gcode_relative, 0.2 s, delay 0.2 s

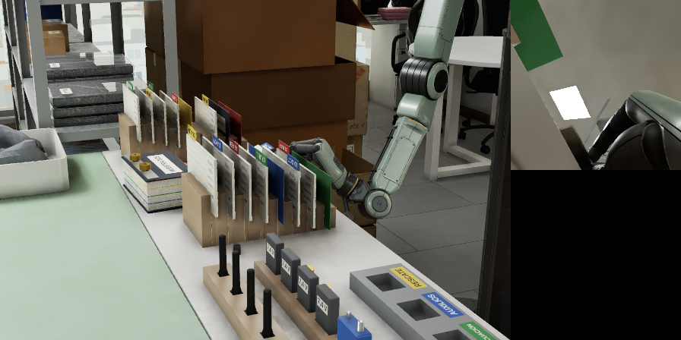R 498 265 60, 100 -4 -3, 3 10 99, 0, tips 20 43 149, 22 69 150, 8 54 75, -14 52 67. Base. Camera 286 1945 583, 15 -94 -31, -99 -16 -1

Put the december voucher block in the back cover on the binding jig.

G91 G1 X-4.9 Y-2.6 Z0.4 A0.0 B0.0 C0.0 S3.0
